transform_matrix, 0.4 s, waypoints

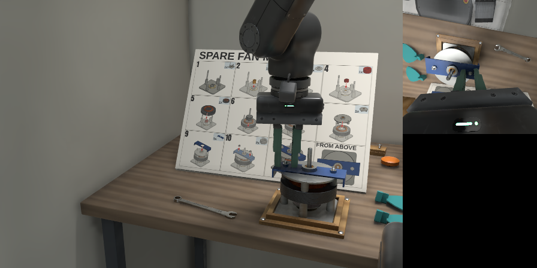R 305 298 101, 0 1 -100, -25 97 1, 19. Base. Camera -423 157 383, 88 37 -30, 38 -92 -2
matrix: -0.969 -0.249 0.000 0.305 -0.249 0.969 0.006 0.298 -0.001 0.005 -1.000 0.101; gripper: 0.019
base: 0.000 0.000 0.000

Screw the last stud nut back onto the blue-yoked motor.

matrix: -0.968 -0.250 0.001 0.305 -0.250 0.968 0.007 0.298 -0.003 0.007 -1.000 0.101; gripper: 0.000
